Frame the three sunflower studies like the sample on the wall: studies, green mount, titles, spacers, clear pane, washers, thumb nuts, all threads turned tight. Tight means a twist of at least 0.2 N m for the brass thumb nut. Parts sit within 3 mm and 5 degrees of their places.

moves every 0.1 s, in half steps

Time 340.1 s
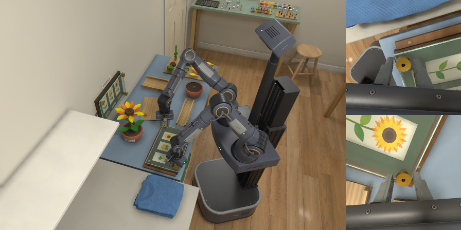C545 R496819537500600500403500477035e533720592 L513819455500600500416500555035e561699465

R502500500500392500500 L502498500500392500500e497512554
R502498498500390500500 L502498500500390500500
R502498500500390500500 L502498500500392500500
R502498500500392500500e496524518 L502498498500394502500
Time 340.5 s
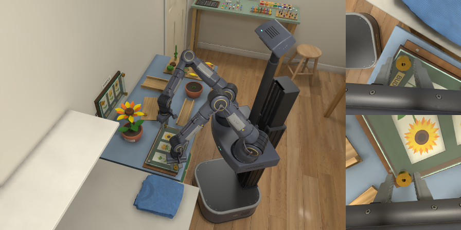C545 R496819537500600500447500415035e532724596 L513819455500600500402500480035e561702476

R502498500500392500500 L502500498500392500500
R502498498498400500500 L502500500500400500500
R500498498500434500500 L502500500500436500500
R502500498
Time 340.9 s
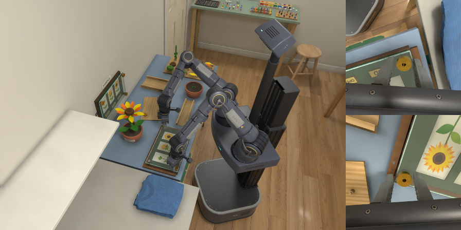C545 R496819537500600500511500401035e531728598 L513819455500600500435500424035e561705484

R502498498500496502500 L502498498500496500500
L502498498
hold
R502500498500500500465 L502500498500502500465
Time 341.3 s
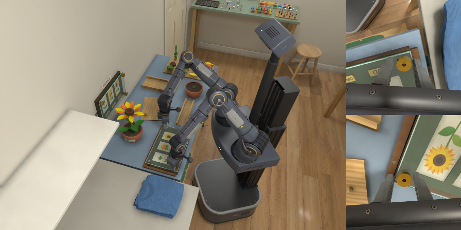C545 R496819537500600500513500401035e532728599 L513819455500600500437500423035e561705484

hold
hold
L502498500
hold
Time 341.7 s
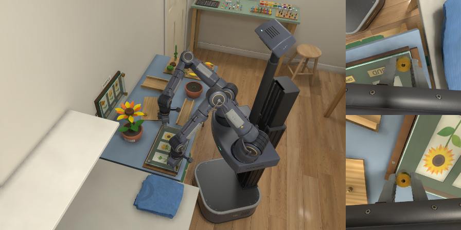C545 R496819537500600500513500401025e531728598 L513819455500600500436500423025e561705484

hold
R502498500500508500500 L502498500500506500500
R502498500500544500500e498498498 L502498500500542500500
R502498500500584500500 L502498500500584500500
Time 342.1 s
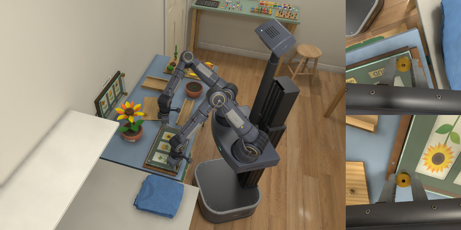C545 R496819537500600500501500400024e532728598 L513819455500600500428500431024e561704483

R502498500500604500500 L502498498500604500500
R502498500500606500500e502482484 L502498498502606500500
R502498500500608500500 L502498498502608500500
R502498500500610500500 L502498498500610500500
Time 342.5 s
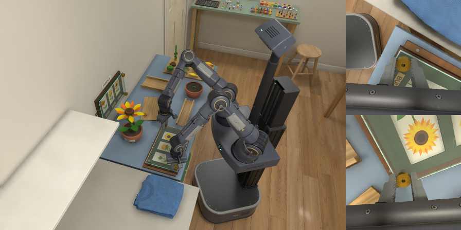C545 R496819537500600500439500420024e532723595 L513819455500600500400500490024e561701472

R502498500500610500500e502480482 L502498498500610500500
R502498500500610500500 L502498498500608500500
R502498500500612500500 L502498498500610500500
R502496500500610500500e504482482 L502498498500610500500
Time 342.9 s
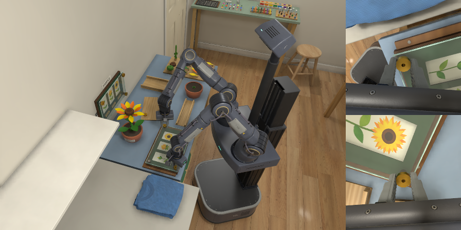C545 R496819537500600500400500498024e533718591 L513819455500600500430500572024e561699462

R502496500500608500500 L502498498500606500500
R502496500500608500500 L500498498500608500500
R502496500500608500500 L500498498500606500500
R502496500500608500500e502482480 L500498498500606500500
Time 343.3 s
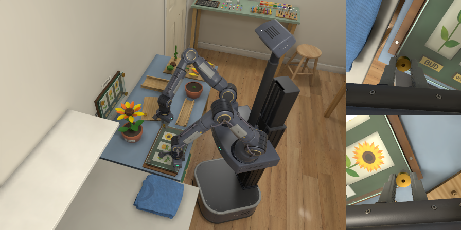C545 R496819537500600500427500568024e534714587 L513819455500600500500500600024e562699453

R502496500500610500500 L500498498500610500500
R502496500500608500500 L500498500500608500500
R502496500500610500500 L500498500498610500500
R502496500500608500500 L502498500498606500500e500508470
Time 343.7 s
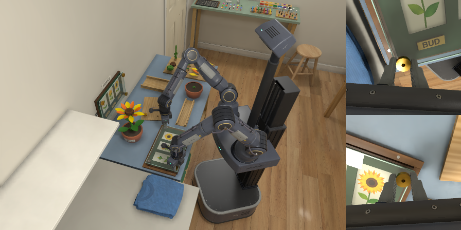C545 R496819537500600500497500600024e535710582 L513819455500600500571500570024e562700444

R502496500500608500500 L502498500500608500500
R502496500500608500500e505486478 L502498500500606500500
R502496500500608500500 L502498500500608500500
R502496500500608500500 L502498500500608500500
